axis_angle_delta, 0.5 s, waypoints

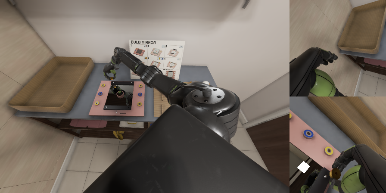R 658 -249 74, 1 0 -100, 64 77 1, 20, tips 15 29 124, 23 63 125, 6 63 125, -10 43 56, -22 42 51. L 442 274 450, 0 0 -100, -100 0 0, 96, tips 15 12 123, 21 -106 124, 4 -106 125, -13 -107 122, -28 -104 102. Base. Head -44 55. Camera 76 -49 619, 41 -40 -82, -69 -72 0

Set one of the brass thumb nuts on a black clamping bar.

right position: -0.1 -0.2 0.0; rotation: -0.08 -0.49 -0.87 0.3; gripper: 0.6; thumb: 0.1 1.1 -0.3; index: -0.1 -0.5 -0.1; middle: 0.0 -0.5 -0.2; ring: 0.0 0.0 0.0; little: 0.1 -0.1 0.0
left position: 0.0 0.0 0.0; rotation: 0.50 -0.83 -0.24 0.1
base: 0.0 0.0 0.0
head: 0.1 0.0
